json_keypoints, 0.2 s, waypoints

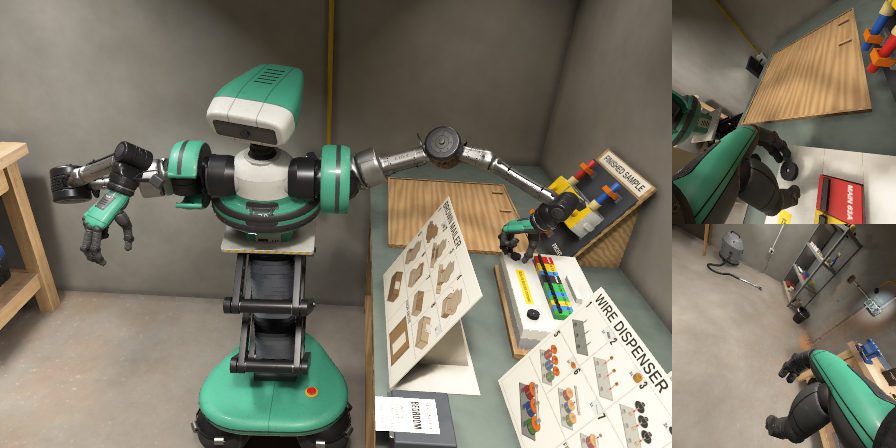R 406 -294 207, 0 1 -100, 83 -56 0, 55, tips 15 12 124, 24 82 125, 6 82 125, -10 41 66, -21 39 60. L 194 706 101, 1 0 -100, 84 54 1, 40, tips 15 -19 124, 24 -74 125, 6 -74 125, -10 -40 66, -22 -39 60. Base. Camera 1343 206 826, -87 0 -49, -1 100 3
{"right": {"points": [405.2, -294.8, 327.5, 374.5, -272.7, 207.6, 436.8, -314.5, 207.4], "thumb": [14.8, 11.6, 124.1], "index": [23.6, 81.5, 125.2], "middle": [5.8, 81.7, 125.4], "ring": [-9.7, 40.5, 66.1], "little": [-21.4, 39.3, 59.8]}, "left": {"points": [191.8, 706.4, 221.5, 218.8, 722.3, 101.8, 168.3, 689.8, 101.2], "thumb": [15.2, -19.0, 124.0], "index": [24.2, -73.9, 125.4], "middle": [6.5, -74.3, 125.4], "ring": [-10.2, -40.3, 65.7], "little": [-21.6, -38.9, 59.8]}, "base": [0.0, 0.0, 0.000]}

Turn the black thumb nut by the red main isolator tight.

{"right": {"points": [405.3, -294.6, 326.9, 374.9, -272.6, 206.8, 437.6, -315.2, 207.1], "thumb": [14.8, 10.8, 124.3], "index": [23.6, 81.3, 125.2], "middle": [5.9, 81.8, 125.4], "ring": [-10.4, 40.6, 65.5], "little": [-21.2, 39.3, 59.8]}, "left": {"points": [191.6, 706.4, 220.7, 217.4, 721.2, 101.0, 169.2, 690.6, 100.5], "thumb": [15.2, -21.0, 124.0], "index": [23.2, -70.9, 125.4], "middle": [6.5, -71.3, 125.4], "ring": [-10.3, -40.2, 65.6], "little": [-20.7, -39.0, 59.2]}}
